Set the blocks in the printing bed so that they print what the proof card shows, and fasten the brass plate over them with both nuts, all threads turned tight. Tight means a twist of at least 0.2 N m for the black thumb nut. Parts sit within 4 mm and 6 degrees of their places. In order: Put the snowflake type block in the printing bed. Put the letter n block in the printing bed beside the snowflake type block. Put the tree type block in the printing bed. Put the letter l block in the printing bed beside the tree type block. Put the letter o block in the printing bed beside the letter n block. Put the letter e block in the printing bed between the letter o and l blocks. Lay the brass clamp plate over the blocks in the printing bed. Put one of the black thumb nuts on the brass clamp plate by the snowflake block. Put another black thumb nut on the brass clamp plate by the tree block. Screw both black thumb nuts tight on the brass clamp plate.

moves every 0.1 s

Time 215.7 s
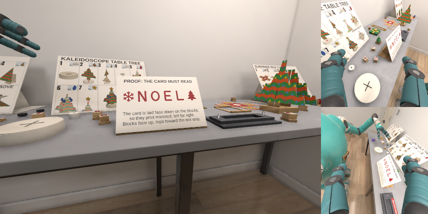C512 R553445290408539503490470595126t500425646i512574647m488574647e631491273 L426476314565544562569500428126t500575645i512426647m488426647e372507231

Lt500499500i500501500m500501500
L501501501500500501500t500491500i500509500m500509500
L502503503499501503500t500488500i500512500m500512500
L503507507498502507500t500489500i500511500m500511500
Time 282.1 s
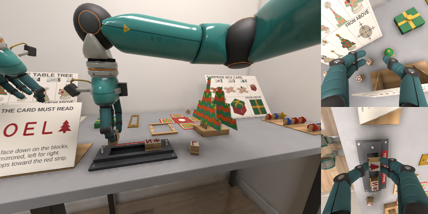C512 R469533317498599515478484596021t500480645i512519646m488519646e545480314 L396508335479580556595531492039t500529646i512472647m488472646e370462238

R501504501500499502500
R501508501500499503500
R501510501
R501510501
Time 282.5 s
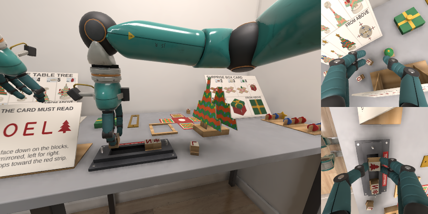C512 R469536317495599515478484596021t500480645i512519646m488519646e547482314 L396508335479580556595531492039t500529646i512472647m488472646e370462238

R500510501
R500509500
R500507500
R500506500
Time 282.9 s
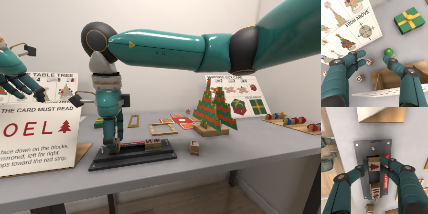C512 R469539317495599515478484596021t500480645i512519646m488519646e547484314 L396508335479580556595531492039t500529646i512472647m488472646e370462238

R500504500
R500502499
R500501498499500500500
R500501498498499500500
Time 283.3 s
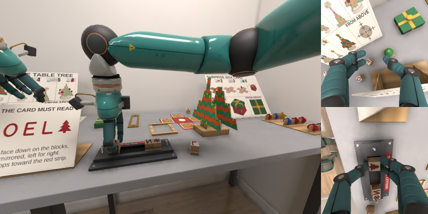C512 R469541317495599515478484596021t500480645i512519646m488519646e547484314 L396508335479580556595531492039t500529646i512472647m488472646e370462238

R500501501495499499500
R500502503491500498500
R499504503491500498500
R498504502493500499500
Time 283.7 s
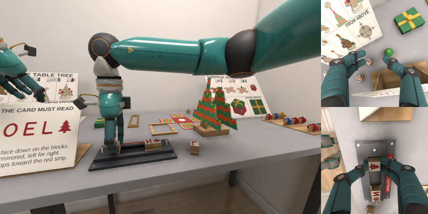C512 R469542318497600504477495597021t500480645i512519646m488519646e546485313 L396508335479580556595531492039t500529646i512472647m488472646e370462238

R497504501496500499500
R498503501498500499500
R499502501
R499501500
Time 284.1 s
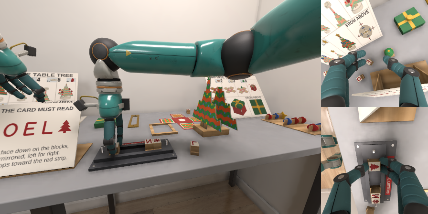C512 R468543318498600500477500597021t500480645i512519646m488519646e544486313 L396508335479580556595531492039t500529646i512472647m488472646e370462238

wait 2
Rt500507498i500494498m500494499
Rt500502499i500498499m500498499
Rt500499500i500501500m500501500
R500501500t500498500i500502500m500502500
Rt500497500i500503500m500503500
Rt500496500i500504500m500504500
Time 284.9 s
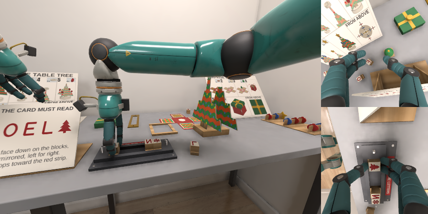C512 R468543318498600500477499597025t500479645i512521646m488521646e544486313 L396508335479580556595531492039t500529646i512472647m488472646e370462238

Rt500494500i500505500m500506500
hold
Ri500503500
hold
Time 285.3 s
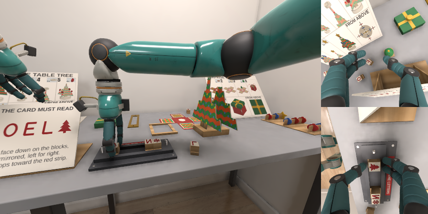C512 R468543318498600500477499597037t500472645i512526646m488526646e544486313 L396508335479580556595531492039t500529646i512472647m488472646e370462238

R500499500
R500494500
R501487500
R507478500503502503500
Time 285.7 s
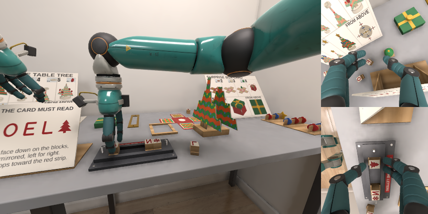C512 R468541318498600500477499597037t500472645i512527646m488527646e544484313 L396508335479580556595531492039t500529646i512472647m488472646e370462238

R516474500507504506500
R530482502513506511500
R543493502517508515500
R553499501515510514500
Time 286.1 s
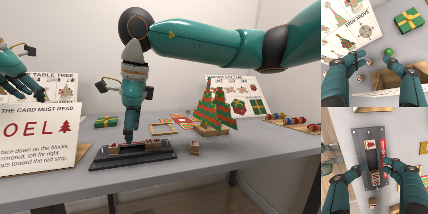C512 R480533319483597519487479597038t500472645i512527646m488527646e564482315 L396508335479580556595531492039t500529646i512472647m488472646e370462238

R559500502510511510500
R561501504502512504500
R562501505494513497500
R557502506487512492500
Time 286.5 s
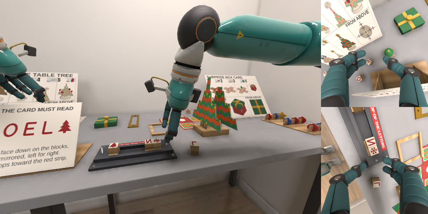C512 R510533321483595526509475596038t500472645i512527646m488527646e592481309 L396508335479580556595531492039t500529646i512472647m488472646e370462238

R550502506482510490500
R539502505481508490500
R528501504484506491500
R516501503490503494500
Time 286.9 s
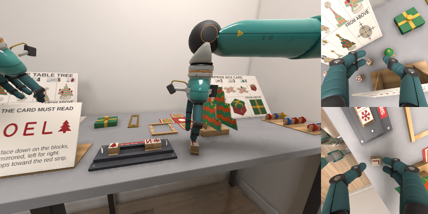C512 R525534323498600503518497598038t500472645i512527646m488527646e600477305 L396508335479580556595531492039t500529646i512472647m488472646e370462238

R509501502495502497500
R504501501498501498500
R501500500
hold
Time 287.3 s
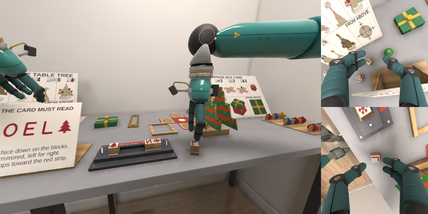C512 R527534323500600500519500598038t500472645i512527646m488527646e600477305 L396508335479580556595531492039t500529646i512472647m488472646e370462238

hold
hold
R500505500t500501500
R499510501t500504499i500497499m500497499
R499516501500499500500t500501500i500499500m500499500
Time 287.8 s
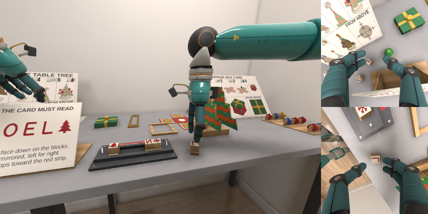C512 R527536323500600500519500598036t500473645i512526646m488526646e599478305 L396508335479580556595531492039t500529646i512472647m488472646e370462238

R499520501t500504499i500496499m500496499
R500519501t500498501i500501501m500501501
R501514501t500503501i500497501m500497501
R500508500t500503501i500497501m500497501
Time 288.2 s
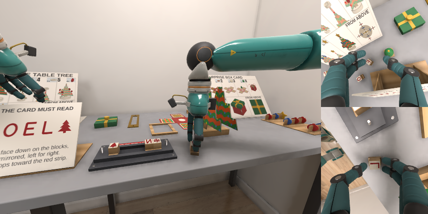C512 R527544323500600500518500598034t500474645i512525647m488525647e599482305 L396508335479580556595531492039t500529646i512472647m488472646e370462238

R499504500t500505500i500495500m500495500
Rt500505500i500494500m500494500
Rt500503499i500497499m500497499
Rt500501500i500497500m500497500
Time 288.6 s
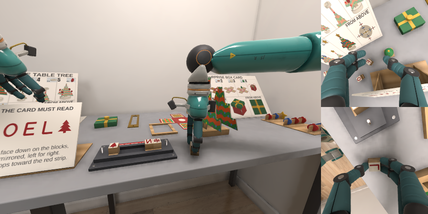C512 R527545324500600500518500598024t500479646i512520647m488520647e599482305 L396508335479580556595531492039t500529646i512472647m488472646e370462238

Rt500504499i500497499m500497499
Rt500508497i500495498m500495498
R500495500t500512496i500492497m500492497
R500487500500501500500i500493498m500493498
R497476499501505501500i500492498m500493498
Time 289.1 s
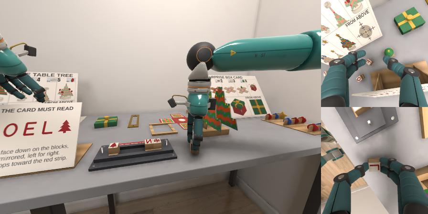C512 R527543323500600500518500598022t500480645i512519646m488519646e599481305 L396508335479580556595531492039t500529646i512472647m488472646e370462238

R492470499504512503500m500492498
R485475497507525506500
R477483496510537510500
R472488496509543513500
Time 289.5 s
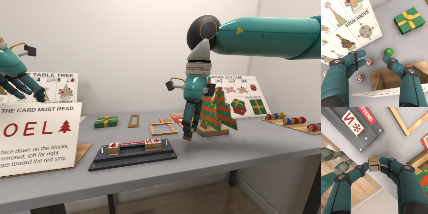C512 R520532323493599511551494586021t500481645i512519646m488519646e598478306 L396508335479580556595531492039t500529646i512472647m488472646e370462238

R470489496506546515500t500508497i500493498m500493498
R469492496502546516500
R468495497499547516500
R469498497495547516500
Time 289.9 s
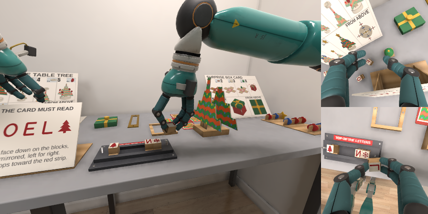C512 R506528321484596524594507533022t500481645i512519646m488519646e589483309 L396508335479580556595531492039t500529646i512472647m488472646e370462238

R468499497492547515500
R468501497490548513500
R467502498489548511500
R467504498489547509500
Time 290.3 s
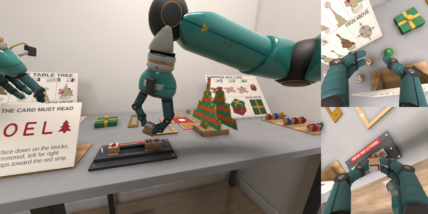C512 R492528320483596523589525462022t500481645i512519646m488519646e574490312 L396508335479580556595531492039t500529646i512472647m488472646e370462238

R468506498489547506500e459500505
R470507498490545503500e461489505
R473506498492541501500e464487503
R478506498494532500500e471490502
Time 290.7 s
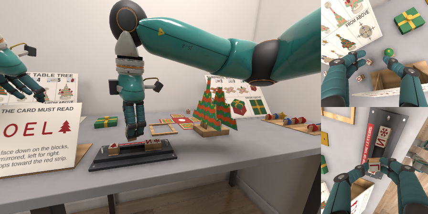C512 R481531319491598518550520416022t500481645i512519646m488519646e557489314 L396508335479580556595531492039t500529646i512472647m488472646e370462238

R485505499496522500500e480488502
R492503500497513500500e489491501
R496500500499507500500
hold
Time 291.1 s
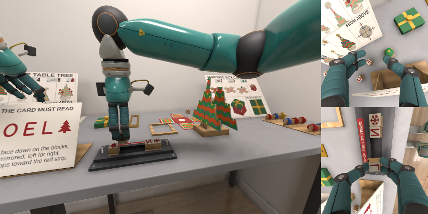C512 R475533318497599515522515404022t500481645i512519646m488519646e551485314 L396508335479580556595531492039t500529646i512472647m488472646e370462238

hold
R500500500500500501500
hold
hold
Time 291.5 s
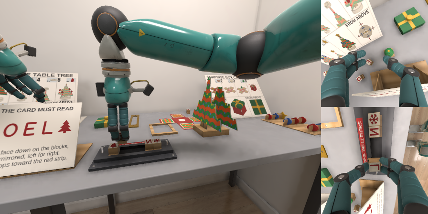C512 R475533318496599515521515403022t500481645i512519646m488519646e551486314 L396508335479580556595531492039t500529646i512472647m488472646e370462238

hold
R500504501499500499500
R500508501498500498500
R499510501
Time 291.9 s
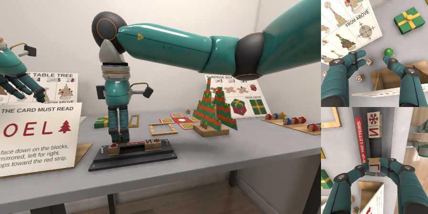C512 R475534319498599513522513403022t500481645i512519646m488519646e550486314 L396508335479580556595531492039t500529646i512472647m488472646e370462238

R499510500
R500510499
R500510499
R500508500
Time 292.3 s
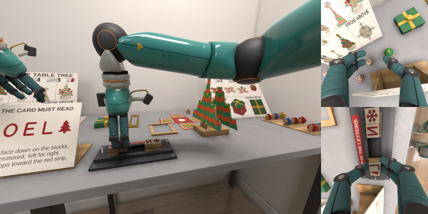C512 R475539318498599513522513403022t500481645i512519646m488519646e550488313 L396508335479580556595531492039t500529646i512472647m488472646e370462238

R500506500
R500503500
R500502499
R500501499499500500500
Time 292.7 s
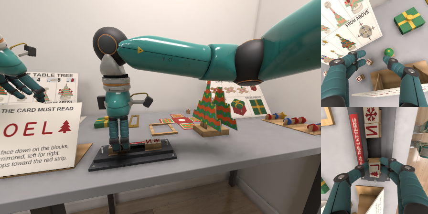C512 R475541318498599513522513403022t500481645i512519646m488519646e550489313 L396508335479580556595531492039t500529646i512472647m488472646e370462238

R500501499497500499500
R500501501494500498500
R500502502492500498500
R499503503492500498500
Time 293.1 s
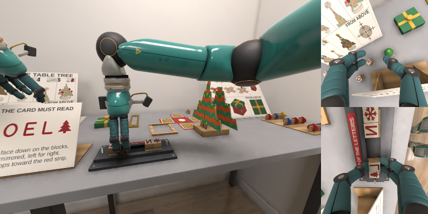C512 R475541318500600505522505403022t500480645i512519646m488519646e549490313 L396508335479580556595531492039t500529646i512472647m488472646e370462238

R498504503493500499500
R498504502495500500500
R498504501
R498503500
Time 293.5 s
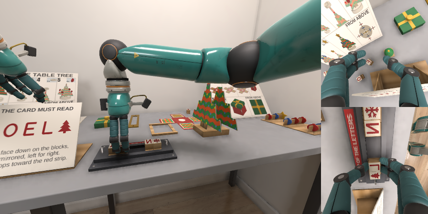C512 R474543319501600498522497402021t500480645i512519646m488519646e547490312 L396508335479580556595531492039t500529646i512472647m488472646e370462238

hold
hold
R499501500500500499500t500506498i500495498m500495498 L493503503498498498500i500501500m500501500
Rt500502499i500498499m500498499 L484506506496495495500
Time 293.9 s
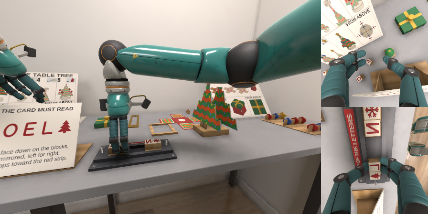C512 R474543319502600498522497402022t500480645i512519646m488519646e547490312 L394509336479582554596528494039t500529646i512472647m488472646e370462239

Rt500499500i500501500m500501500 L470512509493490492500
R499500500t500498500i500502500m500502500 L459518509490485489500
R499495500t500497500i500503500m500503500 L451524502490480487500
R500488500t500496500i500504500m500504500 L450528492490476486500
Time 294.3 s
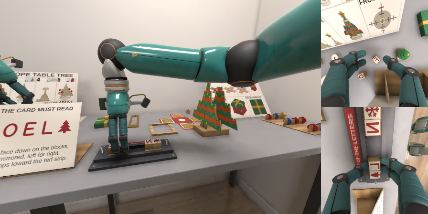C512 R474542319502600498522497402027t500478645i512522646m488522646e547490312 L376517337483591538598512515039t500529646i512473647m488473646e371465242

R504477500502499502500t500493500i500507500m500507500 L459528476487475484500
R511470502505496504500 L471527464484477482500
R525472505512491508500 L482522461482481481500
R538477507519486510500 L490517464481485482500
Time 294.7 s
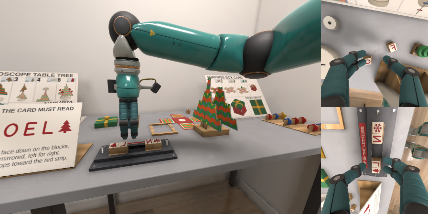C512 R481530321493599511531512406039t500472645i512528646m488528646e556485315 L366529322502599511589493545039t500529646i512473647m488473646e371468241

R547480508520483509500 L496512472483489486500
R550480509519482505500 L498508480487493490500
R550479511515482499500 L499505488492496494500
R550479511512482494500 L499503493495498497500
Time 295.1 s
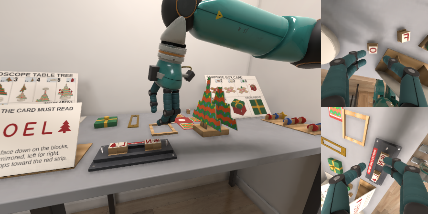C512 R499522325482593531550536421040t500471645i512528646m488528646e584480312 L365531314515599497583489555039t500529646i512473647m488473646e372471243

R551479512512482492500
R551479512512483490500
R547480510512485490500
R542482509513486491500
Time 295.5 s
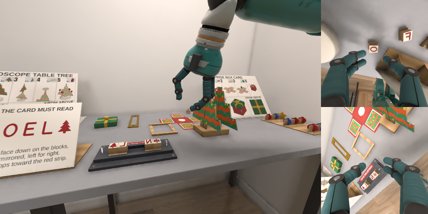C512 R521513331484589543572540444040t500471645i512528646m488528646e604470303 L365532313516599494583489555039t500529646i512473647m488473646e372471244

R533486508511489493500
R524490506508493495500
R514494503505496497500
R507497502502498498500
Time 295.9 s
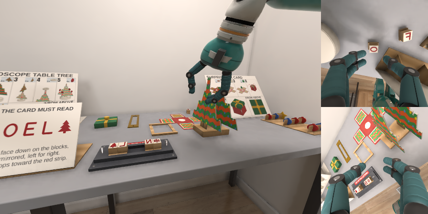C512 R533508334485583553582541460040t500471645i512528646m488528646e615465294 L365532314516599494583490555039t500529646i512473647m488473646e372471244

hold
R500500500500500500500
hold
R500500500
L500501500t500499500
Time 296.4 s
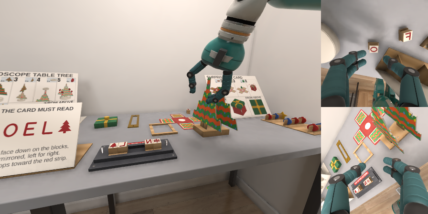C512 R533508334485583553582540460040t500471645i512528646m488528646e616465293 L365532314516599494583490555039t500529646i512473647m488473646e372471244

L500505501t500495499i500503500m500502500
L500510502501500500500t500499500i500501500m500499500
L500516503m500501500
L500520502
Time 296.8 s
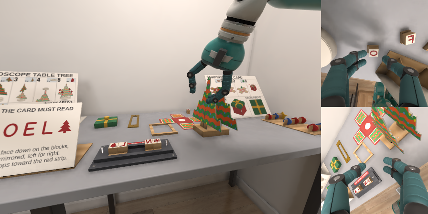C512 R533508334485583553582540460040t500471645i512528646m488528646e616465293 L365536314516599495583489555036t500527646i512474647m488473646e372473244

L500519501
L500515500t500495500i500504500m500503500
L500509500i500505500m500504500
L500504500t500495500i500505500
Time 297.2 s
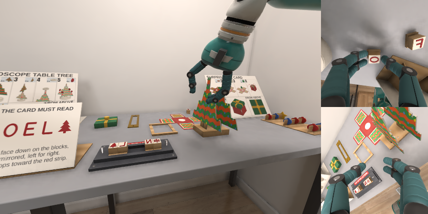C512 R533508334485583553582540460040t500471645i512528646m488528646e616465293 L365543315516599495583489555029t500523646i512478647m488477646e373476245

Lt500495500i500505500m500504500
Lm500504500
hold
Lt500496499i500503499m500501500
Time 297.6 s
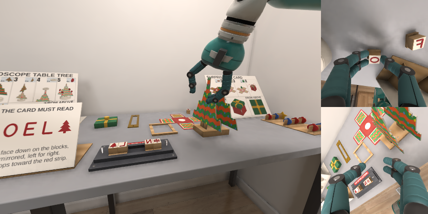C512 R533508334485583553582540460040t500471645i512528646m488528646e616465293 L365543315516599495583489555024t500521646i512480647m488479646e373476245

Lt500492497i500506498m500503499
L500495500t500490496i500508497m500505498
L500488501
L502477504502501502500t500491497i500508498m500507498
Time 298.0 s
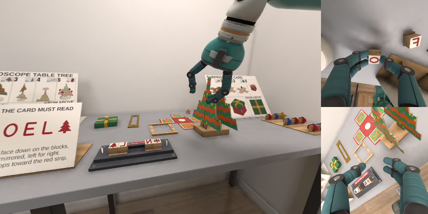C512 R533508334485583553582540460040t500471645i512528646m488528646e616465293 L365539315516599496583489555022t500519645i512480646m488479646e373475245

L504469509506501504500t500490497i500509497m500508498
L508469521513503509500i500510497
L512475532519505515500
L517477538522507518500e498485495
